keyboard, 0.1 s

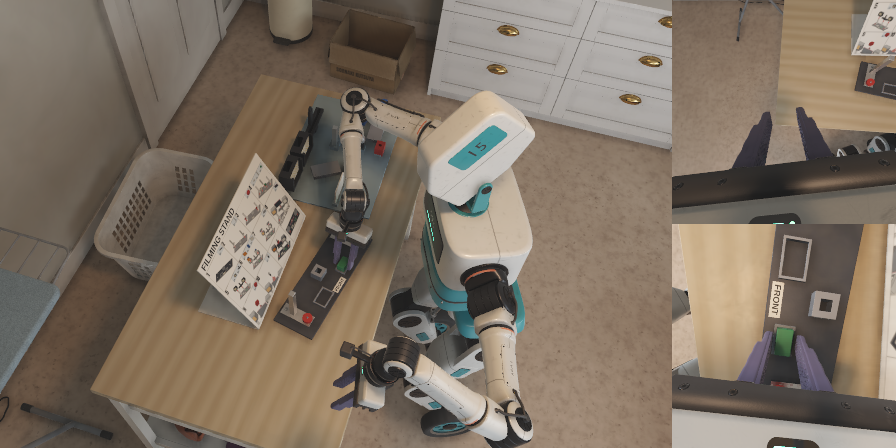R 50 1744 1038, -9 98 -18, -88 0 48, 36. L 29 1399 500, -43 90 4, 11 1 99, 39. Base. Camera 1780, 1 83 56, 100 -2 0

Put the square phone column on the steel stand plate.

R> r15 w1
